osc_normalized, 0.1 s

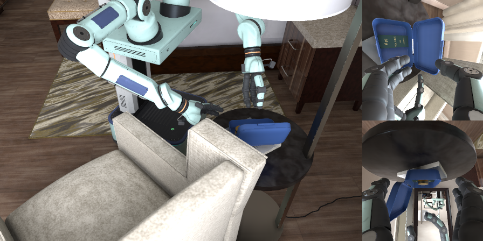R 546 -430 689, 72 37 -59, -43 90 5, 152, tips 0 -90 177, 15 89 179, -15 89 179. L 668 -378 815, 32 -48 -82, 45 -68 57, 58, tips 0 41 176, 15 -39 178, -15 -39 178. Camera 809 -1329 1558, -32 67 -67, 90 43 -1

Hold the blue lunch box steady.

[0.063, 0.037, -0.042, 0.008, 0.003, -0.006, -1.00, 0.000, 0.000, 0.000, 0.000, 0.000, 0.000, 0.000, 0.000, 0.000, 0.039, -0.068, -0.021, -0.063, -0.040, -0.001, 0.24, 0.000, 0.000, 0.000, 0.000, 0.000, 0.000, 0.000, 0.000, 0.000]
